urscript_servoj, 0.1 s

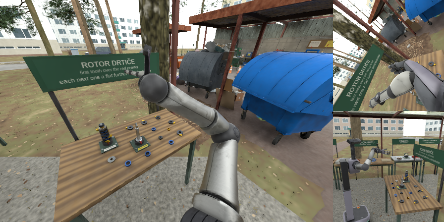R joints 152 81 75 119 44 90 -15, 459 -375 570, 99 -3 10, 0 -94 -34, 81, tips 13 -10 103, 18 89 104, 3 87 105, -11 89 102. Torso joints 817. Base. Head -54 30. Camera 103 -76 665, 51 -70 -50, -81 -59 0
servoj([2.6445, 1.4066, 1.3111, 2.0818, 0.7651, 1.5657, -0.2538])
rq_move(0)
set_thumb([0.013, -0.010, 0.103])
set_index([0.018, 0.089, 0.104])
set_middle([0.003, 0.087, 0.105])
set_ring([-0.011, 0.089, 0.102])
set_torso([0.817])
set_base([0.000, 0.000, 0.0000])
set_head([-0.9442, 0.5229])

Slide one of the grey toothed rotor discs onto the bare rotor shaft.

rq_move(52)
set_index([0.014, 0.089, 0.104])
set_middle([0.005, 0.042, 0.078])
set_ring([-0.010, 0.044, 0.085])
